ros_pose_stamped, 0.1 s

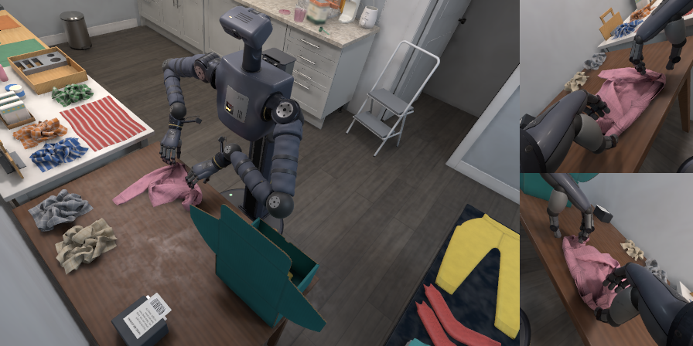R 322 -163 54, 12 18 -98, 84 51 19, 44, tips 15 17 124, 21 76 125, 4 76 126, -13 76 122, -28 78 110. L 334 15 62, 11 -16 -98, -86 47 -17, 43, tips 14 -17 124, 21 -76 126, 4 -76 125, -13 -76 122, -28 -78 109. Base. Camera 877 757 1057, -56 -43 -71, -69 72 11
right_pose: {position: {x: 0.3223, y: -0.1625, z: 0.0536}, orientation: {x: 0.484, y: 0.869, z: 0.105, w: 0.008}}
right_gripper: {position: 0.0440}
right_thumb: {thumb_x: 0.0146, thumb_y: 0.0172, thumb_z: 0.1244}
right_index: {index_x: 0.0209, index_y: 0.0762, index_z: 0.1252}
right_middle: {middle_x: 0.0040, middle_y: 0.0761, middle_z: 0.1255}
right_ring: {ring_x: -0.0126, ring_y: 0.0764, ring_z: 0.1217}
right_little: {little_x: -0.0279, little_y: 0.0783, little_z: 0.1096}
left_pose: {position: {x: 0.3337, y: 0.0150, z: 0.0624}, orientation: {x: -0.505, y: 0.858, z: -0.096, w: 0.009}}
left_gripper: {position: 0.0434}
left_thumb: {thumb_x: 0.0144, thumb_y: -0.0175, thumb_z: 0.1244}
left_index: {index_x: 0.0207, index_y: -0.0757, index_z: 0.1257}
left_middle: {middle_x: 0.0039, middle_y: -0.0761, middle_z: 0.1253}
left_ring: {ring_x: -0.0128, ring_y: -0.0765, ring_z: 0.1219}
left_little: {little_x: -0.0277, little_y: -0.0785, little_z: 0.1093}
base: {forward: 0.0000, left: 0.0000, turn_left: 0.000}

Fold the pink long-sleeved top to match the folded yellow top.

right_pose: {position: {x: 0.3378, y: -0.1664, z: 0.0624}, orientation: {x: 0.484, y: 0.870, z: 0.096, w: 0.005}}
right_gripper: {position: 0.0437}
right_thumb: {thumb_x: 0.0146, thumb_y: 0.0173, thumb_z: 0.1239}
right_index: {index_x: 0.0209, index_y: 0.0763, index_z: 0.1252}
right_middle: {middle_x: 0.0041, middle_y: 0.0757, middle_z: 0.1250}
right_ring: {ring_x: -0.0126, ring_y: 0.0761, ring_z: 0.1217}
right_little: {little_x: -0.0277, little_y: 0.0777, little_z: 0.1095}
left_pose: {position: {x: 0.3476, y: 0.0205, z: 0.0702}, orientation: {x: -0.509, y: 0.856, z: -0.086, w: 0.007}}
left_gripper: {position: 0.0435}
left_thumb: {thumb_x: 0.0145, thumb_y: -0.0174, thumb_z: 0.1244}
left_index: {index_x: 0.0207, index_y: -0.0759, index_z: 0.1257}
left_middle: {middle_x: 0.0039, middle_y: -0.0759, middle_z: 0.1258}
left_ring: {ring_x: -0.0128, ring_y: -0.0766, ring_z: 0.1218}
left_little: {little_x: -0.0270, little_y: -0.0783, little_z: 0.1089}
